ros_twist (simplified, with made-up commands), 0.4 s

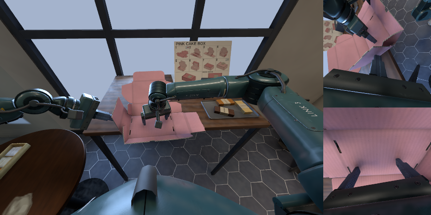R 472 -16 857, 27 6 -96, -22 98 0, 103. L 425 157 943, 28 -67 -69, -47 53 -71, 0. Base. Head -6 42. Camera 111 -8 1263, 74 -8 -67, -11 -99 0

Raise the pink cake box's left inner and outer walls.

right_twist: {linear: {x: 0.000, y: 0.000, z: 0.000}, angular: {x: 0.00, y: 0.00, z: 0.00}}
right_gripper: {position: 0.104}
left_twist: {linear: {x: 0.018, y: -0.114, z: 0.027}, angular: {x: 0.56, y: -0.18, z: -0.23}}
left_gripper: {position: 0.000}
cmd_vel: {linear: {x: 0.000, y: 0.000}, angular: {z: 0.000}}
head: {pan: 0.00, tilt: 0.00}
